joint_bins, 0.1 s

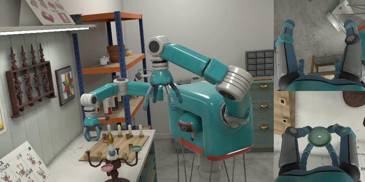R joints 84 67 -77 88 98 -87 18, 516 -335 203, 1 0 -100, 94 35 1, 50, tips 0 -31 123, 32 0 123, 0 32 123, -31 0 123. L joints 119 72 -72 92 -55 115 -34, 384 274 490, 0 0 -100, 0 -100 0, 126, tips 0 73 123, 73 0 123, 0 -73 123, -73 0 123. Torso joints 451. Base. Camera 891 1271 774, -37 -91 -20, -91 39 -9

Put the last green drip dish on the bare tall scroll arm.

134 111 129 111 128 123 129 70 128 128 128 128 128 128 128 128 128 128 128 128 128 128 128 128 128 128 128 255 128 128 128 128 128 128 128 128 128 128 128 128 128 128 128 128
